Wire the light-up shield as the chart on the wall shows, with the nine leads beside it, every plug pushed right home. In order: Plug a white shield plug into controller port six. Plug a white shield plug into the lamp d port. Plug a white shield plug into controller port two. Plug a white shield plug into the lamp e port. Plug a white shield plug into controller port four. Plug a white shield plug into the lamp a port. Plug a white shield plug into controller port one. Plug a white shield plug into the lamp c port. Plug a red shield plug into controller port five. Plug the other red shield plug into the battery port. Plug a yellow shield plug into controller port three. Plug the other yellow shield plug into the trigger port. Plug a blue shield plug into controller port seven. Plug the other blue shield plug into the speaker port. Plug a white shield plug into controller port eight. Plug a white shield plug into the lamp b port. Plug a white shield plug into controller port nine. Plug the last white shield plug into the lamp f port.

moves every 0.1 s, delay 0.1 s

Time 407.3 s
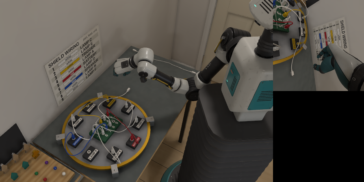C546 R479733505489587549401495486013t515527625i515566625m506543575r490540567l478539560e573735479

R502508514499523498500
R502509514499523498500
R503510514499522498500
R504510513500522498500
R504510514500522498500
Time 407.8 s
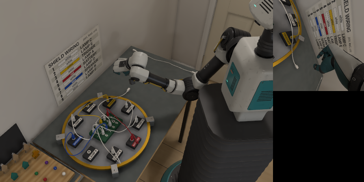C546 R481738512509588547403498523013t515527625i515566625m506543575r490540567l478539560e569733478

R505510513501523498500
R505510513501522498500
R506512512502521498500
R506514512502519499500
R506521510502516499500
